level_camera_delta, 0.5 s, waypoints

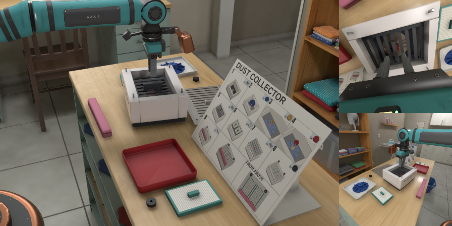R -58 622 1256, 0 100 0, -21 0 98, 32. Camera 775, 0 54 84, 100 -1 0

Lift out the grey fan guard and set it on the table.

R501552500
